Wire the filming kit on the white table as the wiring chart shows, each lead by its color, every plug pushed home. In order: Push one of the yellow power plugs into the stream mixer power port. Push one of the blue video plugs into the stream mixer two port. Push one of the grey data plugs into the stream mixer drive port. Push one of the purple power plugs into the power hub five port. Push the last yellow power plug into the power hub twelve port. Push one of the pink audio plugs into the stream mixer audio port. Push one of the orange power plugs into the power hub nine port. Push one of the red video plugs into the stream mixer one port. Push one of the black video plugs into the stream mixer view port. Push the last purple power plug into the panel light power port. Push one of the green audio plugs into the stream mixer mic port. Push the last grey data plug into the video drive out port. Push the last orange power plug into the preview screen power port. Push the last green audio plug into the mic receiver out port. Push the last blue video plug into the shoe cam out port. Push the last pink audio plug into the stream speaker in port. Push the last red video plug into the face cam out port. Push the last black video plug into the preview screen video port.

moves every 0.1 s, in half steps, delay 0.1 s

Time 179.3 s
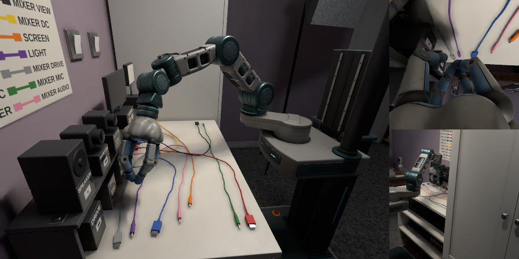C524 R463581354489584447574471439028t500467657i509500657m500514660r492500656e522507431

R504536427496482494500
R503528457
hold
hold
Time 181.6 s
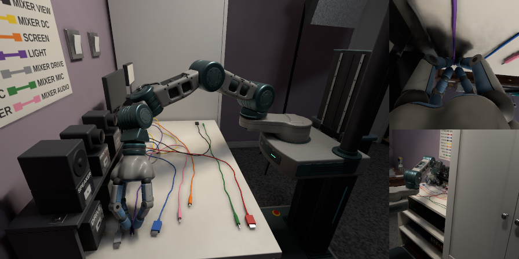C524 R464601338504583444583466455013t500484657i516500658m500516658r484500658e510524417

Rt500500501
Ri501500500
hold
Rt500505500i495500500m500495500r505500500
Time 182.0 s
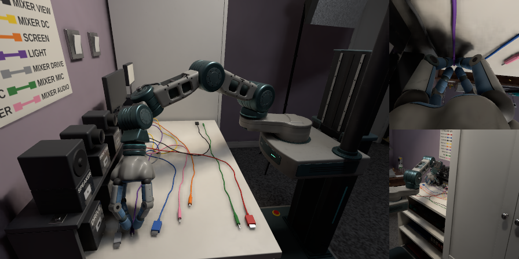C524 R464601338504583444583466455012t500484658i516500657m500516658r484500658e510524417

Rt500506500
Rt500506500m500495500r506500500
Rt500507499i493500499m500494500r506500500
Ri492500498m500494499r507500499
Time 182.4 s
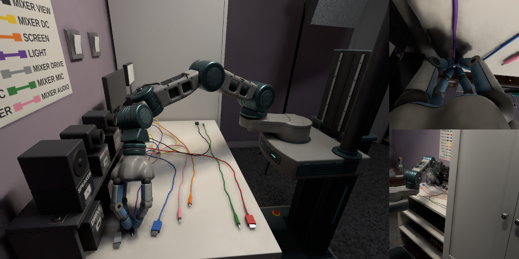C524 R463601338504583444583466455005t500488659i514500659m500512658r488500658e510524417

Rt500506498i491500498m500494499
Rt500515491i479500488m500481488r520500488
Rt500528481i461500470m500463471r538500470
Rt500538468i450500449m500451450r549500449
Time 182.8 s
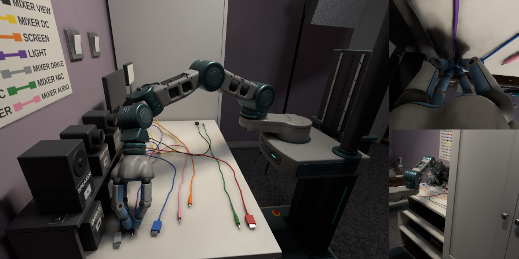C524 R463601338504583444583466455001t500489659i512500659m500509658r490500659e510524418

Rt500537470i451500451m500454453r548500452
R501498498t500534473i454500457m500458459r544500458
R501492498t500530479i460500467m500464469r538500468
R501480498t500525484i466500475m500470477r532500476
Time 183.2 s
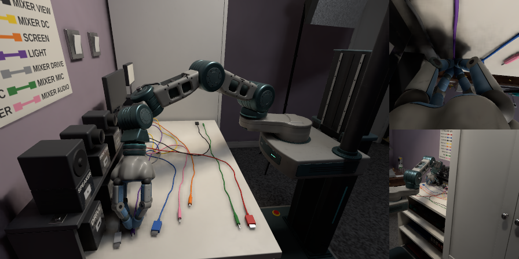C524 R464601338504583444583466455000t500489659i512500659m500508657r491500658e510524417

R502462501t500521487i472500480m500475482r526500481e506490507
R504458502r527500481
R502474501
hold
